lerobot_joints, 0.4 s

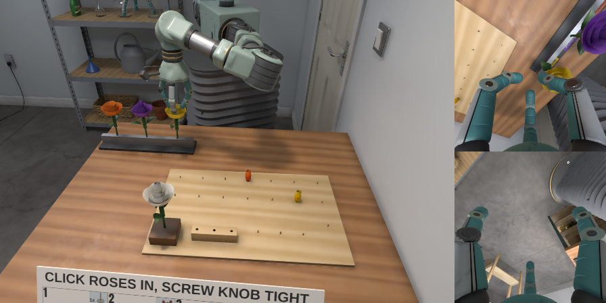R joints -1 136 7 108 -74 97 79, 348 -400 343, 0 0 -100, 0 100 0, 142, tips 0 -82 147, 71 41 147, -71 41 147. L joints 102 81 -79 123 -127 133 -56, 347 411 213, 5 0 -100, 64 -77 3, 30, tips 0 23 146, 20 -12 146, -20 -11 146. Torso joints 313. Base. Camera 492 1307 672, -27 -76 -58, -94 34 0
{"right_j1.pos": -0.9, "right_j2.pos": 136.2, "right_j3.pos": 7.4, "right_j4.pos": 108.3, "right_j5.pos": -73.5, "right_j6.pos": 97.0, "right_j7.pos": 78.5, "right_grip.pos": 100, "right_thumb_x.pos": 0.0, "right_thumb_y.pos": -81.8, "right_thumb_z.pos": 146.7, "right_index_x.pos": 70.7, "right_index_y.pos": 40.8, "right_index_z.pos": 146.7, "right_middle_x.pos": -70.7, "right_middle_y.pos": 40.8, "right_middle_z.pos": 146.7, "left_j1.pos": 101.7, "left_j2.pos": 81.1, "left_j3.pos": -79.4, "left_j4.pos": 122.9, "left_j5.pos": -127.4, "left_j6.pos": 133.3, "left_j7.pos": -56.2, "left_grip.pos": 21, "left_thumb_x.pos": 0.0, "left_thumb_y.pos": 22.9, "left_thumb_z.pos": 146.4, "left_index_x.pos": 20.2, "left_index_y.pos": -11.8, "left_index_z.pos": 146.4, "left_middle_x.pos": -19.8, "left_middle_y.pos": -11.3, "left_middle_z.pos": 146.3, "t1.pos": 312.9, "forward.pos": 0.0, "left.pos": 0.0, "turn_left.pos": 0.0}

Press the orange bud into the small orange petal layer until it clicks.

{"right_j1.pos": -1.0, "right_j2.pos": 136.2, "right_j3.pos": 7.4, "right_j4.pos": 108.2, "right_j5.pos": -73.5, "right_j6.pos": 96.9, "right_j7.pos": 78.5, "right_grip.pos": 100, "right_thumb_x.pos": 0.0, "right_thumb_y.pos": -81.8, "right_thumb_z.pos": 146.7, "right_index_x.pos": 70.7, "right_index_y.pos": 40.8, "right_index_z.pos": 146.8, "right_middle_x.pos": -70.7, "right_middle_y.pos": 40.8, "right_middle_z.pos": 146.8, "left_j1.pos": 98.9, "left_j2.pos": 98.6, "left_j3.pos": -80.2, "left_j4.pos": 122.7, "left_j5.pos": -130.0, "left_j6.pos": 132.5, "left_j7.pos": -64.8, "left_grip.pos": 21, "left_thumb_x.pos": 0.0, "left_thumb_y.pos": 23.0, "left_thumb_z.pos": 146.4, "left_index_x.pos": 20.0, "left_index_y.pos": -11.7, "left_index_z.pos": 146.3, "left_middle_x.pos": -20.0, "left_middle_y.pos": -11.2, "left_middle_z.pos": 146.3, "t1.pos": 312.9, "forward.pos": 0.0, "left.pos": 0.0, "turn_left.pos": 0.0}
